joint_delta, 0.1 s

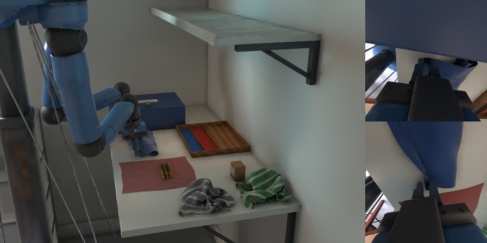R joints -55 4 101 -7 -101 -32, 326 93 22, 14 -2 -99, 99 -7 14, 18. L joints 19 -20 124 0 -103 67, 303 291 20, 3 0 -100, 100 -8 3, 18. Torso joints 692. Base. Camera 71 -1374 709, 28 90 -35, 95 -30 -1

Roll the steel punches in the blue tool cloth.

R500501504500495499504 L500502503500493500500 B500500500
